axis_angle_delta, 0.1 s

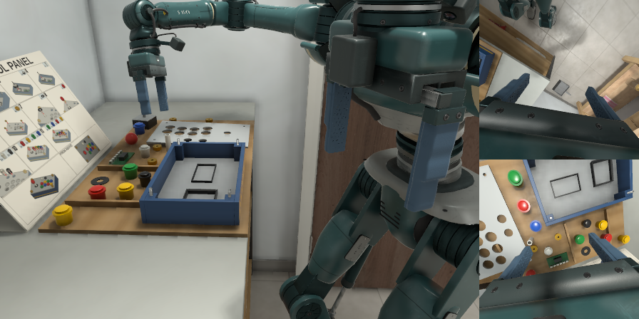R 465 -320 151, -3 27 -96, 43 87 23, 110. L 334 289 255, 0 0 -100, 0 100 0, 110. Base. Camera 546 537 401, -29 -86 -42, -95 32 -1

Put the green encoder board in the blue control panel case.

right position: 1.2 -0.4 0.4; rotation: -1.00 -0.01 0.10 5.0
left position: 0.0 0.0 0.0
